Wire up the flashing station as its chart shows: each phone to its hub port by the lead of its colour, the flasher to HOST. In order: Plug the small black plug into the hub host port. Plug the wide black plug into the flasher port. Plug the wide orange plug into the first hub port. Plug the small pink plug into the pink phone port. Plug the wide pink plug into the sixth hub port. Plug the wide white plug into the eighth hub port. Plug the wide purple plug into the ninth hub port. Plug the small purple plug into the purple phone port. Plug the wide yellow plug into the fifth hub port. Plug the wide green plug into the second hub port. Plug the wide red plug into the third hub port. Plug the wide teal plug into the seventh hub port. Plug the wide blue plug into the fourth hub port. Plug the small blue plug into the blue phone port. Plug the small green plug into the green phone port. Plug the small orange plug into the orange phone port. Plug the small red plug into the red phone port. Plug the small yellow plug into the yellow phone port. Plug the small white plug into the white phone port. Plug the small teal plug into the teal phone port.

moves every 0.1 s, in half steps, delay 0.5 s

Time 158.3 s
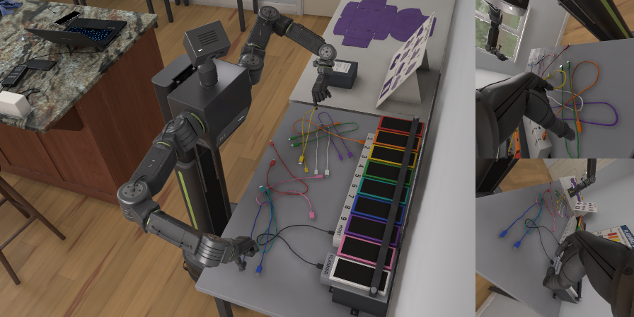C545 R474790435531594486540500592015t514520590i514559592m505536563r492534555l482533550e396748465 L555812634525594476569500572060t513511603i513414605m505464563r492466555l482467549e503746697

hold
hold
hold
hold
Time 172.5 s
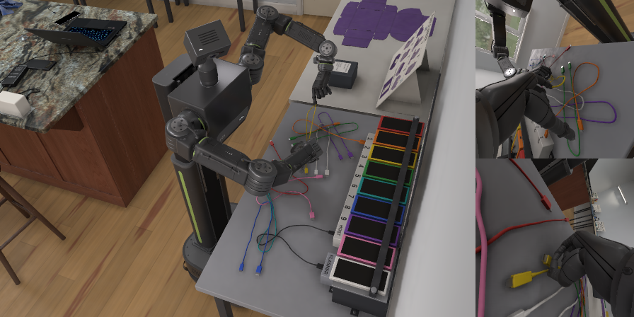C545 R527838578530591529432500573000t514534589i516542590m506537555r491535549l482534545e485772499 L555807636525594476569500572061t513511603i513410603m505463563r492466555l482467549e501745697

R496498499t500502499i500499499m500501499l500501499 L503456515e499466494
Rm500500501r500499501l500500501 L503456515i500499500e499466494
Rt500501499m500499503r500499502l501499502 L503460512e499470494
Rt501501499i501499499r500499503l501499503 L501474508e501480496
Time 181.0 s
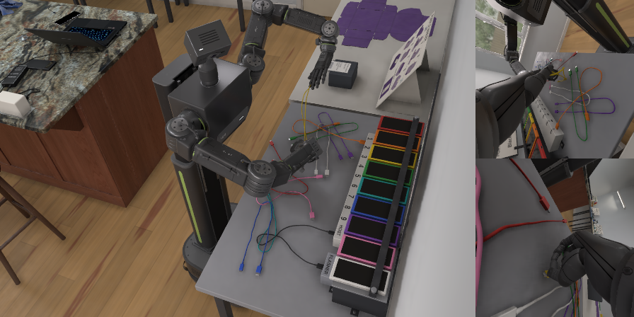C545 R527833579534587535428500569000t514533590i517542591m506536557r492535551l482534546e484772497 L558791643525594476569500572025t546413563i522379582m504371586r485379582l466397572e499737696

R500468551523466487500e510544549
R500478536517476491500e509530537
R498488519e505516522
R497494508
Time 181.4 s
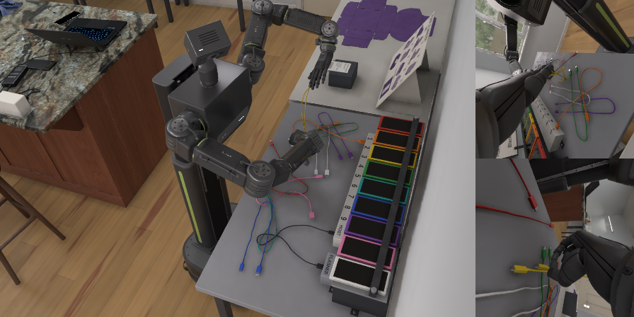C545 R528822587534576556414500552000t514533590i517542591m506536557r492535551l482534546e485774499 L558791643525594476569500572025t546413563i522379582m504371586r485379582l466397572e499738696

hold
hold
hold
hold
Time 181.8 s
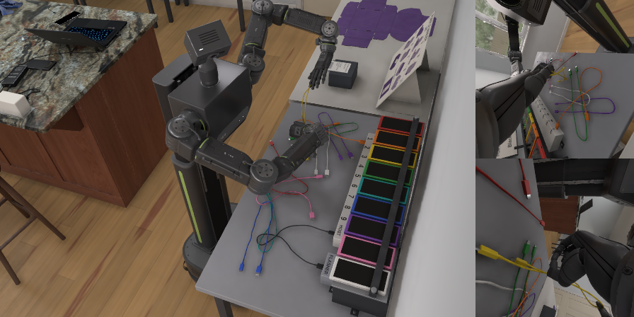C545 R528817595528567569407500537000t514533590i517542591m506536557r492535551l482534546e487779506 L558791643525594476569500572025t546413563i522379582m504371586r485379582l466397572e499737696

Rt500501500i500499501m500500501
Rt500496505i499508509m499499508r500499502
Rt497480514i498526515m498507529r500497518l502496509
Rt499464514i500540512m498528544r498516545l501501530
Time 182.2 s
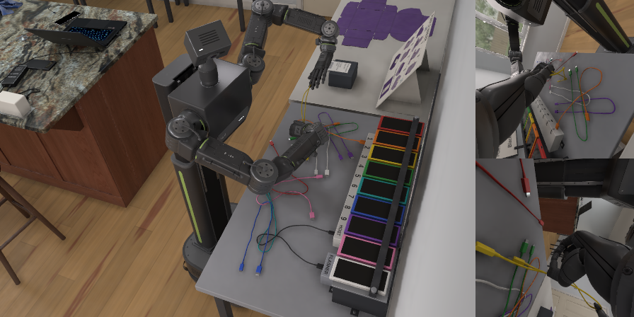C545 R528817595528567569407500537000t514533590i517542591m506536557r492535551l482534546e487779506 L558791643525594476569500572025t546413563i522379582m504371586r485379582l466397572e499737696

Rt499464508i502536504m498550538r497548549l497526543
Rt500477501i502520499m499542520r497557532l491555531
Rt500488497r500542508l493550512
Ri500504499m500512500l500532495
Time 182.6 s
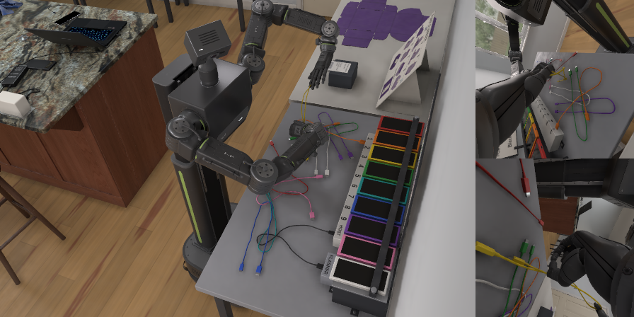C545 R528817595528567569407500537003t514528596i516552601m505535567r492533555l482533548e487779506 L558791643525594476569500572025t546413563i522379582m504371586r485379582l466397572e499737696

Rr501506498l501509496
Rr500502499l500505497
hold
Rl500502499
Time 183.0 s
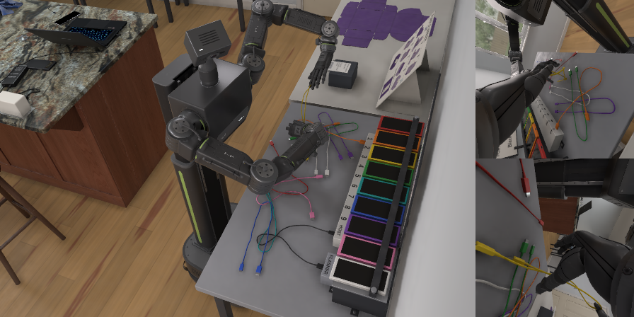C545 R528817595528567569407500537079t513493604i517587605m503582606r489584604l476577591e487779506 L558791643525594476569500572025t546413563i522379582m504371586r485379582l466397572e499737696

R497500500t500507502i500498501m500499500r500497500l500498501
R501506508t500510501i500495501m500496499r500495500l500496502
R505514517t500509501m500496500r500495500l500497502
R508520522t500506500i500494500m500495500r500495500
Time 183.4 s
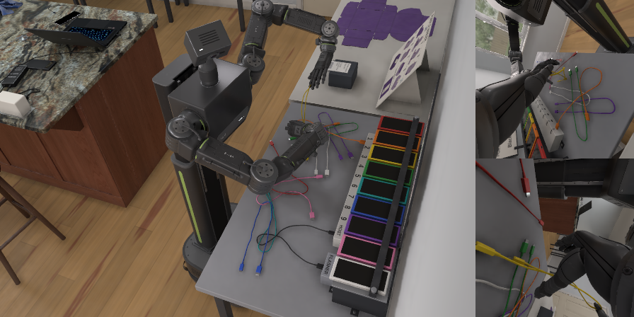C545 R528817595528567569407500537081t513490603i517589604m503589606r490590602l476586587e487779506 L558791643525594476569500572025t546413563i522379582m504371586r485379582l466397572e499737696

R510524523t500505500i500495500m500495500r500495500l500498501
R510524526t500506500i500495500m500495500r500495500l500496502
R509524525t500506500i500494500m500495500r500495500l500496502
R509524525t500506500i500495500m500495500r500495500l500495502
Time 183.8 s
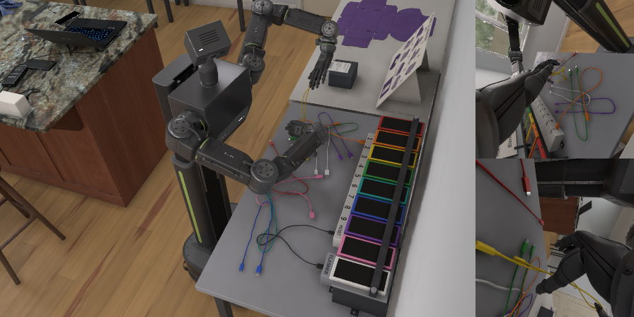C545 R528818596527567569407500537074t513498604i517585605m503586605r490585602l476583588e487780507 L558791643525594476569500572025t546413563i522379582m504371586r485379582l466397572e499737696

R510524523t500506500i500495500m500495500r500495500l500496502
R506516518t500505500i500495500m500495500r500495500l501496501
R503508510t500504500i500495500m500495500r500495500l501495501
Rt500504500i500495500m500495500r500495500l500496500
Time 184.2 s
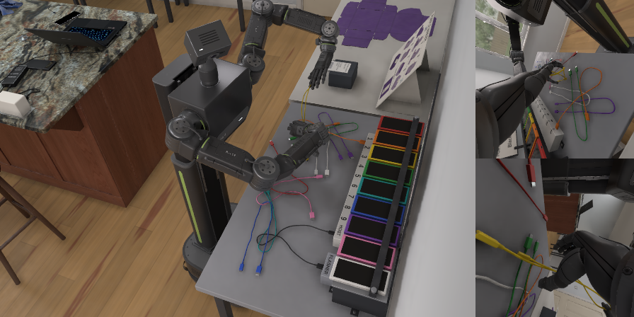C545 R530822600527567569407500537062t513505604i517578605m503580605r490579602l476580590e488782513 L558791643525594476569500572025t546413563i522379582m504371586r485379582l466397572e499737696

Ri500495500m500495500r500495500l499499499
Rt500503500i500495500m500495500r500495500l499501499
Rt500503500i500495500m500495500r500495500l499502498
Rt500503500i501495500m500495500r500495500
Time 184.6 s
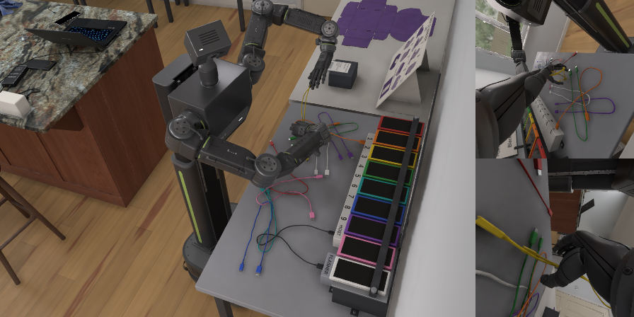C545 R532826604527567569407500537050t513511604i517572605m503574605r490573602l478572592e489784517 L558791643525594476569500572025t546413563i522379582m504371586r485379582l466397572e499737696

Rt500503500i501495500m500495500r500495500
Rt500503500i500495500m500495500r500495500l500498499
Rt500504500i500495500m500495500r500495500l500495500
Ri500495500m500495500r500495500l500494500
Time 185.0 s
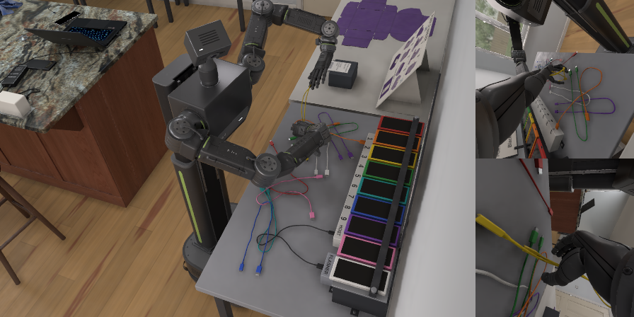C545 R532826604528567569407500537040t513514604i517566605m503568605r490567602l477569593e489784517 L558791643525594476569500572025t546413563i522379582m504371586r485379582l466397572e499737696

Rt500504500i500495500m500495500r500495500l500494500
Rt500504500i500495500m500495500r500495500l500494500
Rt500504500i500495500m500495500r500495500l500495500
Rt500504500i500495500m500495500r500495500l500495500
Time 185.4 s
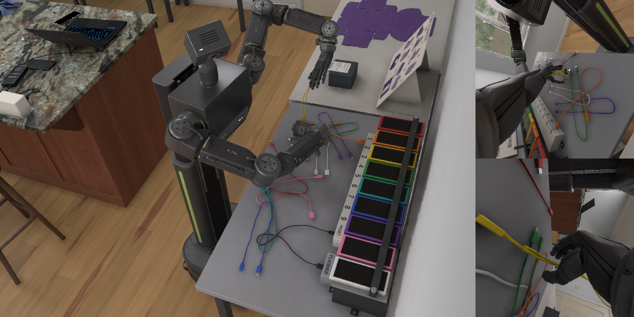C545 R532826604528567569407500537030t513518604i518559605m503562605r490561602l477567591e489784517 L558791643525594476569500572025t546413563i522379582m504371586r485379582l466397572e499737696

Rt500504500i500495500m500495500r500495500l500495500
Rt500504500i500495500m500495500r500495500l500495500
Rt500504500i500495500m500495500r500495500l500495500
Rt499505500i500495500m500495500r500495500l500495500
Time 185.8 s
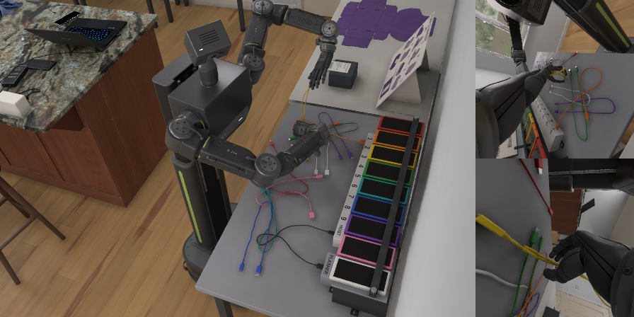C545 R532826604528567569407500537020t513522604i518553605m503555605r490555602l477560592e489784517 L558791643525594476569500572025t546413563i522379582m504371586r485379582l466397572e499737696

Rt499505500i500494500m500495500r500495500l500495500
Rt500505500i500494499m500494500r500495500l500495500
Rt500506500i500494499m500494500r500495500l501495500
Rt500507499i500494498m500494499r500495500l501495500
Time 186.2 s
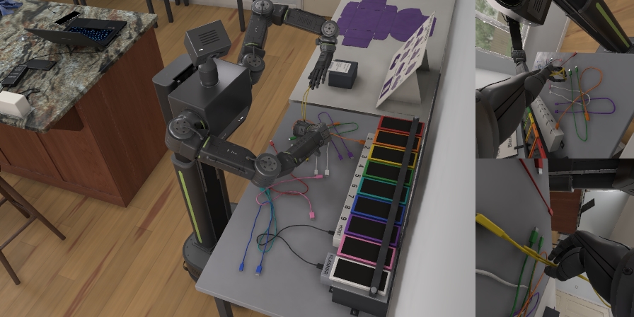C545 R532826604528567569407500537009t513527605i518548606m503549605r490549602l477554592e489784517 L558791643525594476569500572025t546413563i522379582m504371586r485379582l466397572e499737696

Rt500508499m500494499r500495500l500495500
Rt500509498m500497499l500493500
Rt501518494i498492497m501495497
Rt502527489i497487494m501492496
